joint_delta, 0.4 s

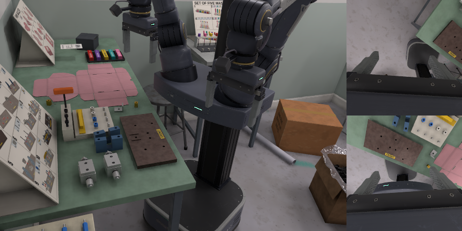R joints -30 16 4 101 -18 76 41, 371 -69 307, 0 0 -100, 0 -100 0, 110. L joints 4 12 -1 93 -21 74 0, 434 318 287, 0 0 -100, 0 -100 0, 110. Torso joints 537. Base. Camera 993 592 633, -67 -53 -52, -66 75 7

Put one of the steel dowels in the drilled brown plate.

R527512489533489448466460 B500500500
